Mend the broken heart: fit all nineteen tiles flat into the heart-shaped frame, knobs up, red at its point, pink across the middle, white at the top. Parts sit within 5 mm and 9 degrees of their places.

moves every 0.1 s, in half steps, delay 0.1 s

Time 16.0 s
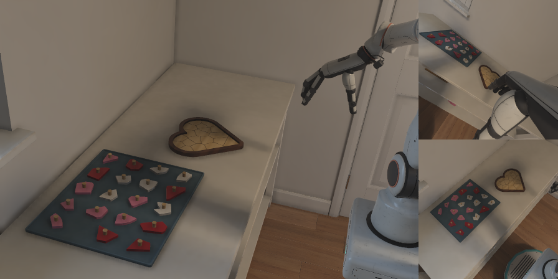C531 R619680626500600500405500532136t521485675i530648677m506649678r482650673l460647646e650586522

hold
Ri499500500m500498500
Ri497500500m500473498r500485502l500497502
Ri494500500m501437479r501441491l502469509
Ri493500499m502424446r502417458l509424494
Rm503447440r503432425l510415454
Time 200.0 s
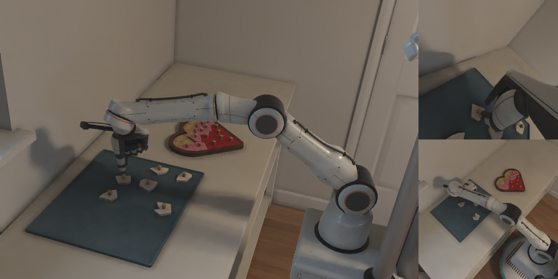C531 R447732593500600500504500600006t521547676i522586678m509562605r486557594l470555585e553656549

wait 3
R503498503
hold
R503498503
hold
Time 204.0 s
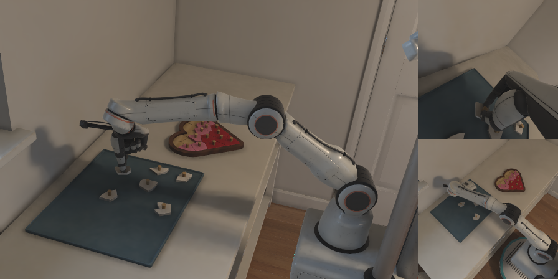C531 R447730593500600500505500600001t521548676i523578678m509562594r486558583l470558575e553656549

hold
R511498512500504500500
R523498526500510500500
R536498547502520501500
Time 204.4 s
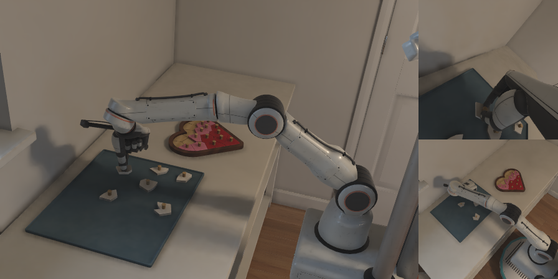C531 R448731593500600500506500600001t521547676i523578678m509563592r486559582l469559574e553656549

R549498563502528501500
R559498576500532500500
R564496583500534500500
R566498584500536500500
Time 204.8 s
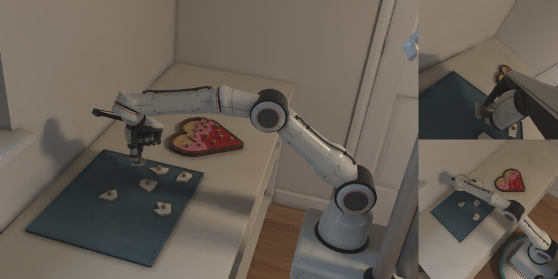C531 R459730609499600501529500596001t521547676i523578678m509563592r486559582l469559574e555654554

R566498584501536498500
R566498584501536498500
R566500584501536498500
R567500585501538498500
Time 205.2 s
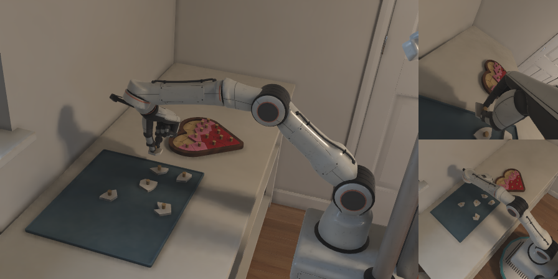C531 R473730627499600501554500584001t521547676i523578678m509563592r486559582l469559574e558654563

R566500584501536498500
R564498583501536498500
R566498584500536500500
R562500579500534500500
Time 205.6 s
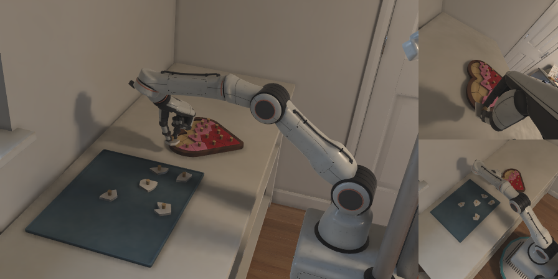C531 R487730646499600502575500566001t521547676i523578678m509563592r486559582l469559574e559657573

R561504578501534498500t502507499r500501499
R549516560501528498500
R536528545500518500500
R518528519500508500500
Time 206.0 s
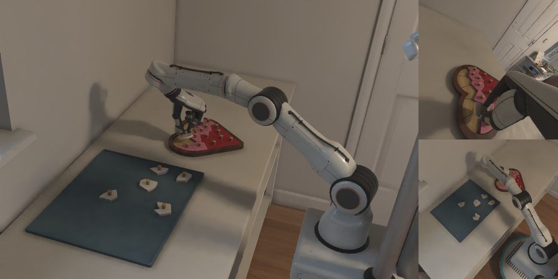C531 R498733661499600502588500548002t521547677i523578678m509563592r486560581l469559574e559665583

R506524505
R500514497503500500500
hold
hold
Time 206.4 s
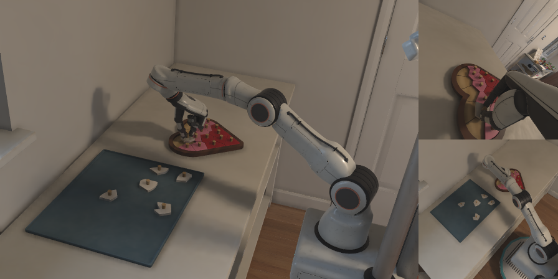C531 R499738663499600502589500546002t522547677i523578678m509563592r486560581l469559574e559667585

hold
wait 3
R503498497
hold
R501496496
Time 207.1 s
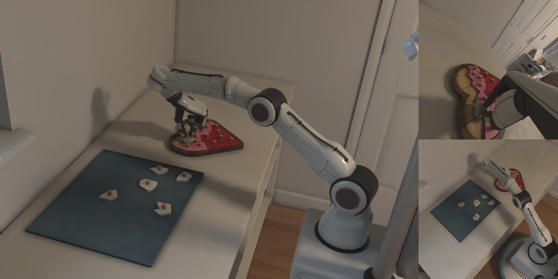C531 R499737663499600503589500546002t522547677i523578678m509563592r486560581l469559574e559666585

hold
R501498498
hold
hold
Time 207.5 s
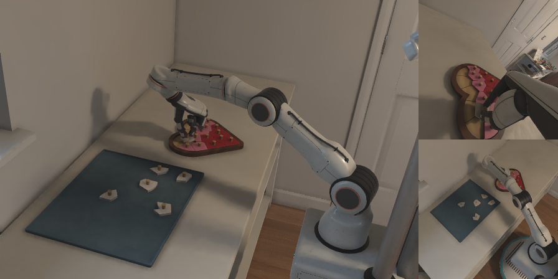C531 R499737663499600503589500546002t522547677i523578678m509563592r486560581l469559574e559666585

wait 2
R503498500500498500500
R504500501
R504504501500498500500
R503506500
